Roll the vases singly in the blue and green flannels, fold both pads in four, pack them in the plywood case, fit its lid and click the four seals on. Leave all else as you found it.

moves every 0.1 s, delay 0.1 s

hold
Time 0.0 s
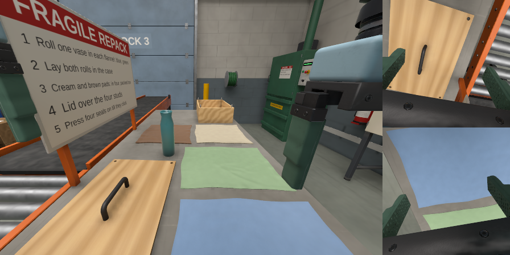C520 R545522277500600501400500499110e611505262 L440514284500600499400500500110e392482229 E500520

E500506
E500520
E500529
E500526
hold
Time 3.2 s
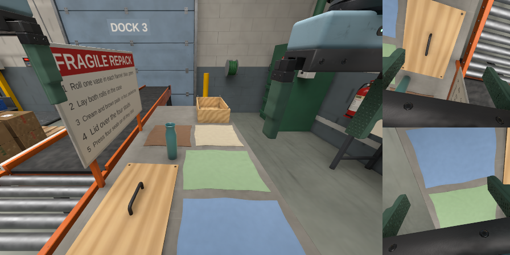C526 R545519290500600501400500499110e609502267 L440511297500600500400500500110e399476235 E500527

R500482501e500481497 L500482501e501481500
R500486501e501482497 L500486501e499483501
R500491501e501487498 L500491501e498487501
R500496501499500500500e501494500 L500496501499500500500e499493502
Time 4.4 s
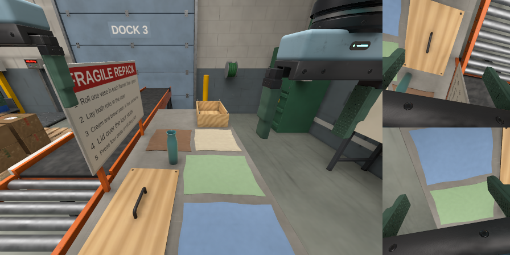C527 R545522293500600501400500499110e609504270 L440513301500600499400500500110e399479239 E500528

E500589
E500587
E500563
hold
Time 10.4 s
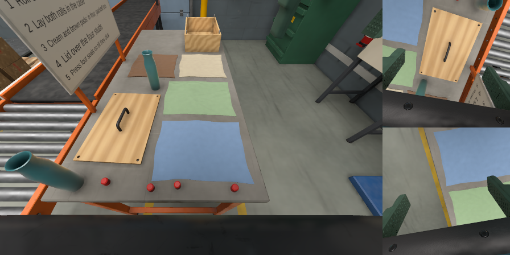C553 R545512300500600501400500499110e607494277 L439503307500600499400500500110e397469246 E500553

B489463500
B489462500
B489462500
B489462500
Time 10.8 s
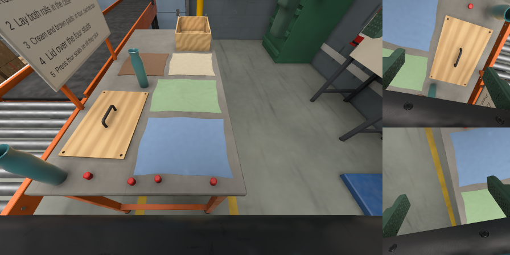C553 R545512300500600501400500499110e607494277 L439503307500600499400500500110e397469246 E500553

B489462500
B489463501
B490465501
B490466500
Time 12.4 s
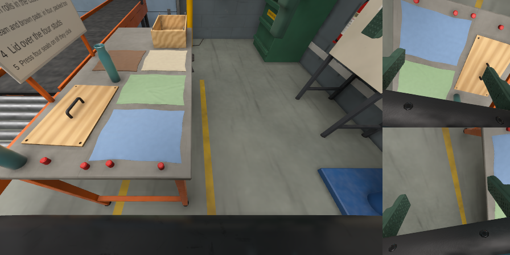C553 R544512300500600501400500499110e609494276 L439503307500600499400500500110e398469246 E500553

B500495508
B500492512
B500490517
B500488521
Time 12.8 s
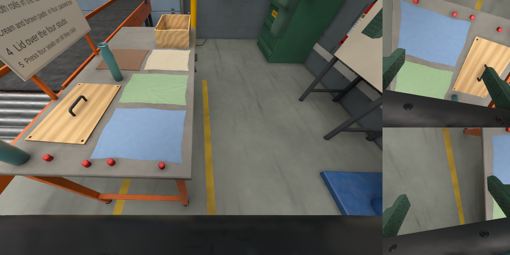C553 R545512300500600501400500499110e609494275 L439503307500600499400500500110e398469246 E500553

B500485525
B501483529
B501480533
B501478537
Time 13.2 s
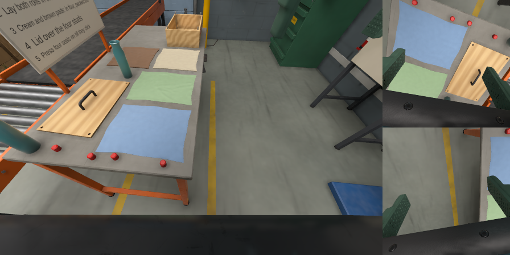C553 R545512300500600501400500499110e609494276 L439503307500600499400500500110e399469246 E500553

B501476541
B501475544
B501473547
B501470551
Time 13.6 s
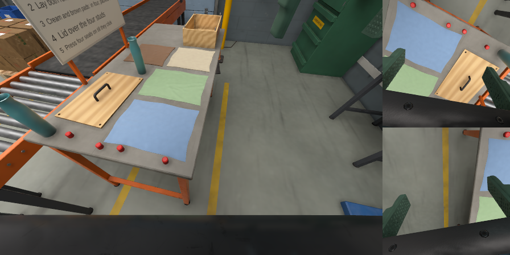C553 R545512300500600501400500499110e609494274 L439503307500600499400500500110e398469248 E500553

B501469553
B502467556
B502466558
L500500501 B502465560
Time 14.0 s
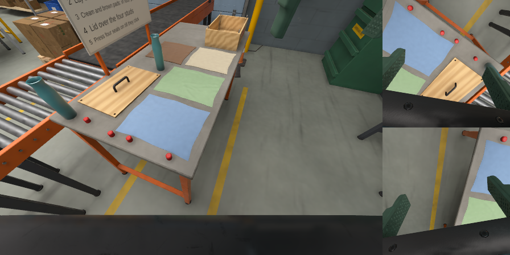C553 R545512300500600501400500499110e609494276 L439503307500600499400500500110e399469246 E500553

B502464561
B502463564
B502462565
B503461567
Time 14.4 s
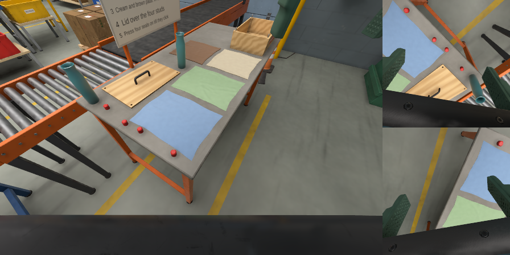C553 R545512300500600501400500499110e608494273 L439503307500600499400500500110e398469248 E500553

B503461566
B502461567
B502461568
B502461568
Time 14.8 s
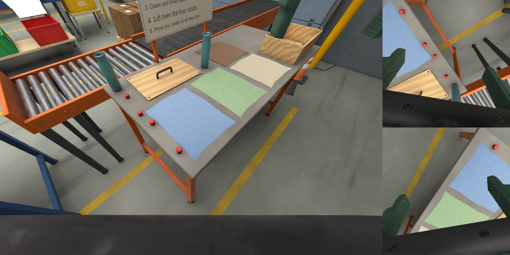C553 R545512300500600500400500499110e608494273 L439503307500600499400500500110e398469248 E500553

B503461567
B503461565
B502462565
B502463564
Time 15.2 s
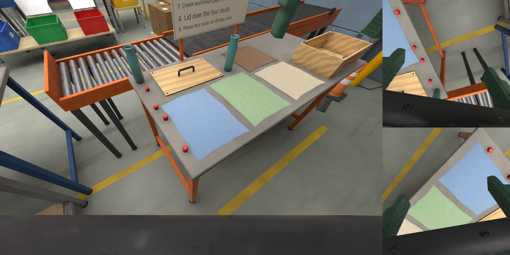C553 R544512300500600500400500499110e608494276 L439503307500600499400500500110e398469245 E500553

B502463563
B502465560
B502466559
B502467557
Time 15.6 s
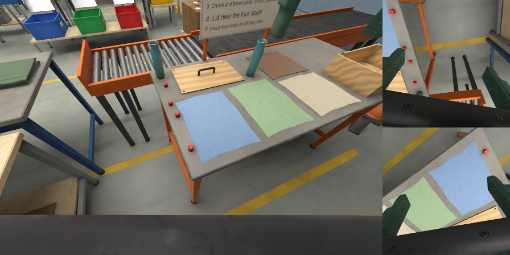C553 R545512300500600501400500499110e608494274 L439503307500600499400500500110e398469248 E500553

B501468554
B501470551
B501472547
B501474545
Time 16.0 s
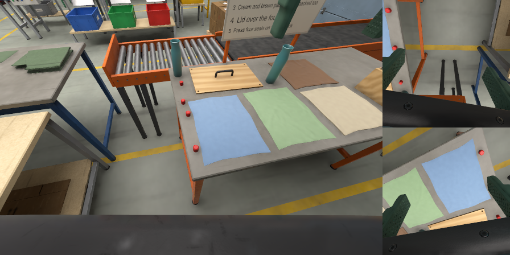C553 R545512300500600501400500499110e608494274 L439503307500600499400500500110e398469248 E500553

B501476542
B501478538
B501480534
B501482530
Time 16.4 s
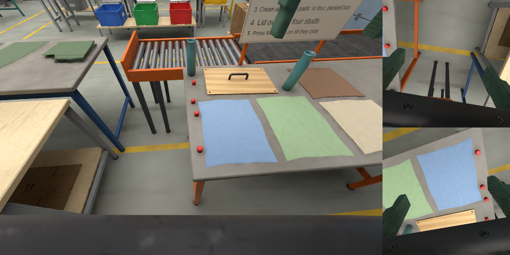C553 R544512300500600501400500499110e608494275 L439503307500600499400500500110e398469247 E500553

B500484526
B500487522
B500490517
B500493513
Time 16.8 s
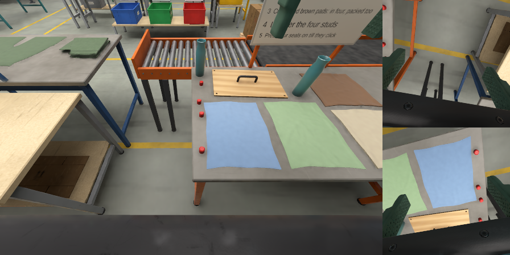C553 R544512300500600501400500499110e608494275 L439503307500600499400500500110e398469246 E500553

B500495509
B500497505
B500498502
B501495500
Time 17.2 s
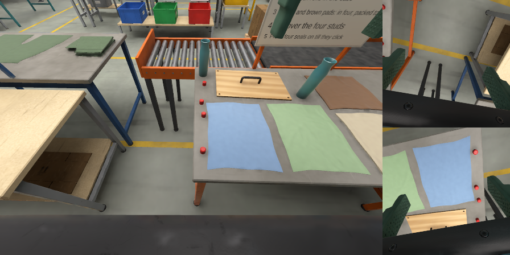C553 R545512300500600501400500499110e609494276 L439503307500600499400500500110e399469246 E500553

B503489500
B505483500
B506478500
B507473499
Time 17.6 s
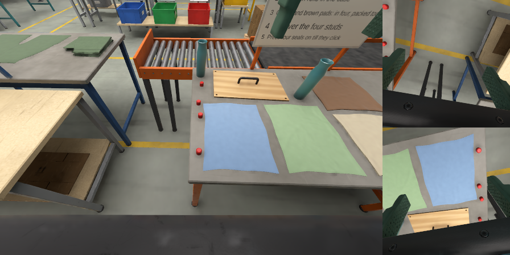C553 R545512300500600501400500499110e608494276 L439503307500600499400500500110e398469245 E500553

B508470500
B508468500
B509466500
B509465500
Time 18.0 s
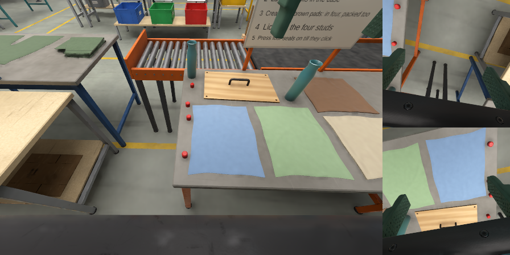C553 R545512300500600501400500499110e607494276 L439503307500600499400500500110e397469245 E500553

B509465500
B509466499
B508468499
B507471500
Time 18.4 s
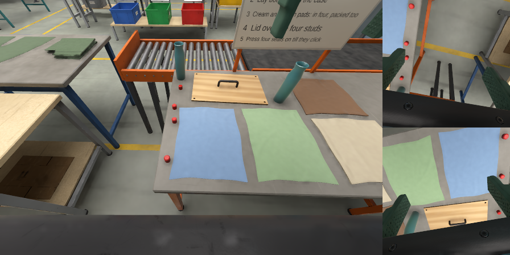C553 R544512300500600501400500499110e607494276 L439503307500600499400500500110e397469245 E500553

B507475500
B506479500
B504484500
B503490500
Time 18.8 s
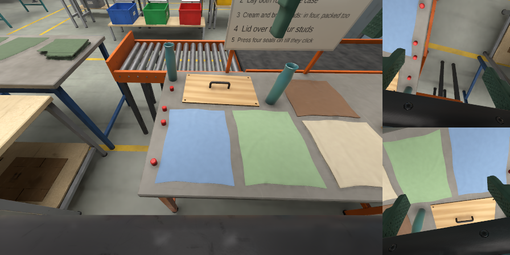C553 R544512300500600501400500499110e607494276 L439503307500600499400500500110e397469245 E500553

hold
hold
hold
hold
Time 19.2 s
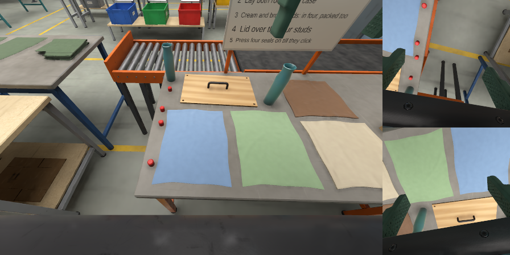C553 R545512300500600501400500499110e609494276 L439503307500600499400500500110e399469246 E500553

hold
hold
hold
hold
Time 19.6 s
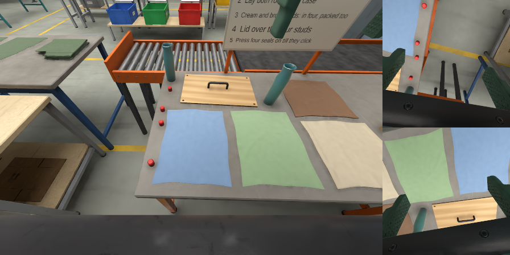C553 R545512300500600501400500499110e609494276 L439503307500600499400500500110e399469246 E500553

hold
B501500500
B503501499
B505501499
B506501498
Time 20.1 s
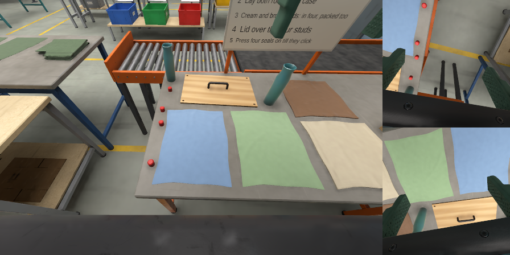C553 R545512300500600501400500499110e609494276 L439503307500600499400500500110e398469246 E500553

B507501498
B509501498
B510501498
B510502497
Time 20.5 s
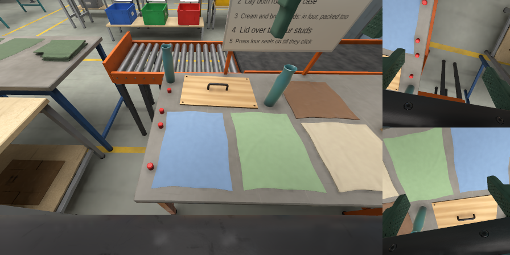C553 R545512300500600501400500499110e609494277 L439503307500600499400500500110e399469246 E500553

B509502497
B509502497
B509501498
B509501498
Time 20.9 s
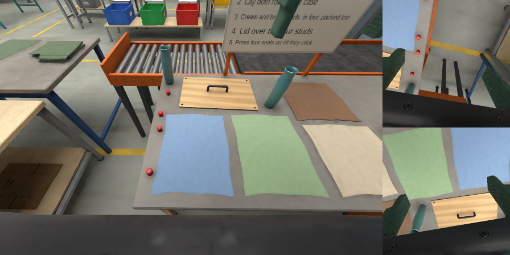C553 R545512300500600501400500499110e609494276 L439503307500600499400500500110e399469246 E500553

B507501498
B506501498
B504501499
B503501499
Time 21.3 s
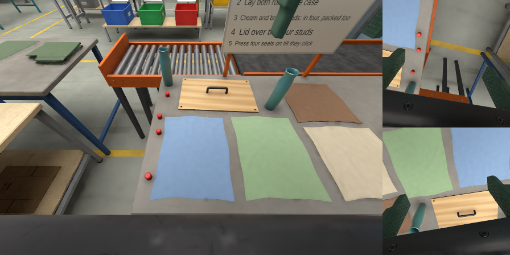C553 R545512300500600501400500499110e609494276 L439503307500600499400500500110e399469246 E500553

hold
hold
hold
hold
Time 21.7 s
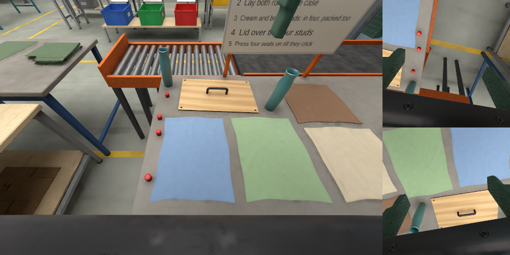C553 R545512300500600501400500499110e609494276 L439503307500600499400500500110e399469245 E500553

hold
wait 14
L499500500
L497500500501500500500
L495499500502500500500
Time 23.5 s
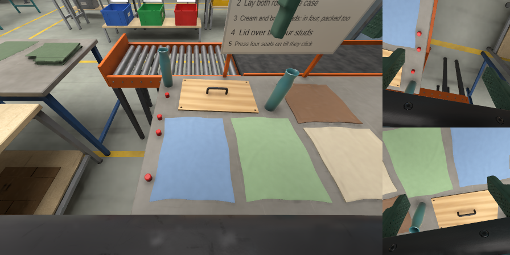C553 R545512300500600501400500499110e609494276 L439503307500600499400500500110e399469246 E500553

L492498500503500500500e495500492
L489498500504499499500e494499488
L486498499506499499500e491500485
L483497499507500500500e489502483
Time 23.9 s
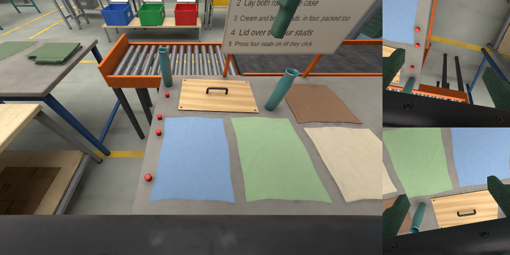C553 R545512300500600501400500499110e609494276 L436503307500600503400501499110e396469242 E500553

L480497499507500500500e488503482
L479498499508500499500e487504480
L477498498509500499500e485506477
L475499497510500499500e484508475
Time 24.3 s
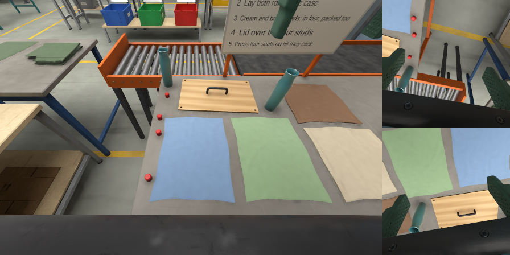C553 R545512300500600501400500499110e609494276 L428502307501599515400502499110e391470234 E500553

L474499497510501499500e483509474
L474500497511502499500e482512474
L475502497512502499500e481515473
L476504497512503498500e481518474
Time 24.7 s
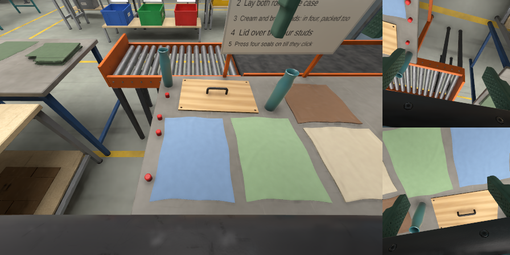C553 R545512300500600501400500499110e609494276 L416501305504595530400504501110e383475223 E500553

L478505497512504498500e481521475
L480507498513505499500e481524477
L483508499513506499500e481527479
L486510500513507499500e481530482
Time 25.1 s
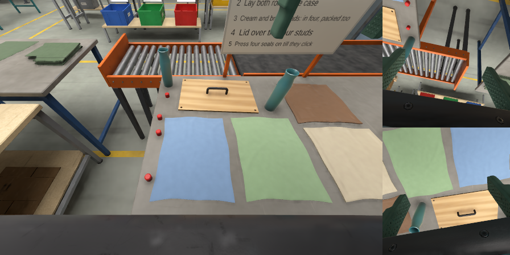C553 R545512300500600501400500499110e609494276 L407504304509588548400505508110e375484212 E500553

L489512503513507498500e481532486
L491514506513506498500e481536490
L491519509512504497500e481540497
L491524514509502496500e481544505
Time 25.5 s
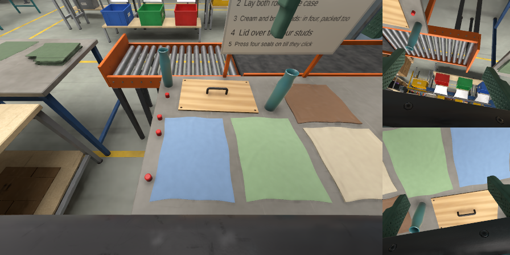C553 R545512300500600501400500499110e609494276 L401509305517576563402506519110e366499205 E500553

L493530520506500495500e482546515
L495535524503498494500e485546523
L498538528501496494500e489544529
L503539530499495495500e493540534
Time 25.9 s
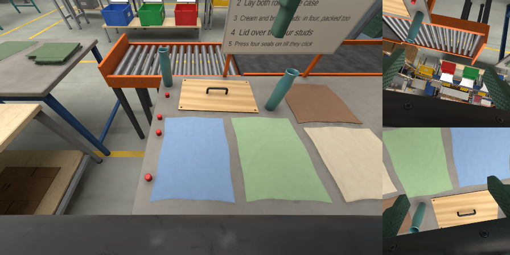C553 R545512300500600501400500499110e609494276 L398522314523567570403511521110e358519211 E500553

L510539531497495495500e498536538
L516537532497495496500e501533541
L521534532497496498500e505527543
L528529531498497500500e508523542
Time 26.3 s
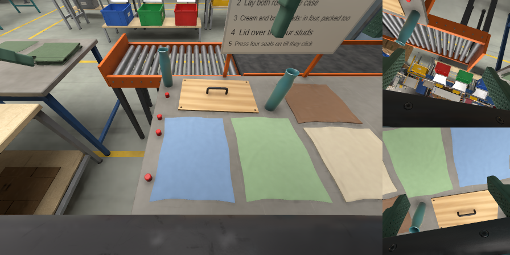C553 R544512300500600501400500499110e609494276 L402539327523568570403519513110e357536228 E500553

L533524529e511518541
L536521527500499502500e515514542
L537517524501499503500e516510539
L539513522502499503500e518507538
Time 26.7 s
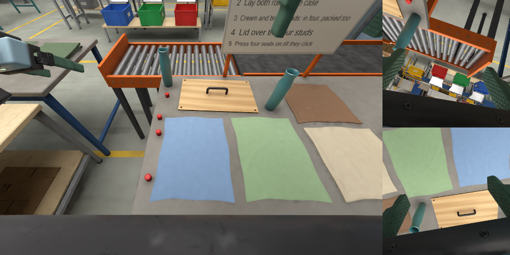C553 R544512300500600501400500499110e609494276 L416550341520569569402518510110e362544247 E500553

L539509520503500503500e519504535
L539506517504501504500e519501532
L538504514505501504500e519499529
L536502512505501504500e518498526
